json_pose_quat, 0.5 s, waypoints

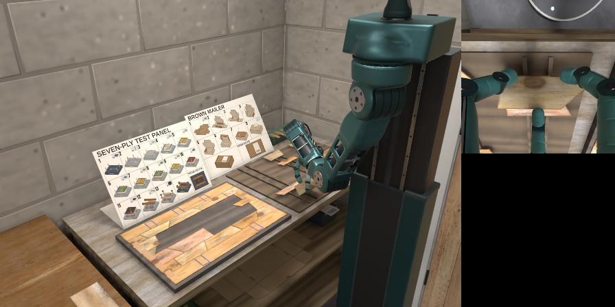R -173 -333 78, 0 0 -100, 85 -53 0, 64, tips 0 -38 152, 34 20 152, -37 21 152. Base. Camera 972 401 867, -63 -64 -44, -70 71 -3
{"arm": {"position": [-0.173, -0.333, 0.078], "rotation": [0.000, -0.875, -0.484, -0.002], "gripper": 0.064, "thumb": [0.000, -0.038, 0.152], "index": [0.034, 0.020, 0.152], "middle": [-0.037, 0.021, 0.152]}, "base": [0.000, 0.000, 0.000]}

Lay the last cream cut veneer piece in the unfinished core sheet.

{"arm": {"position": [-0.172, -0.333, 0.079], "rotation": [0.001, -0.875, -0.484, -0.001], "gripper": 0.049, "index": [0.031, 0.018, 0.151], "middle": [-0.031, 0.018, 0.151]}, "base": [0.096, -0.002, -0.044]}
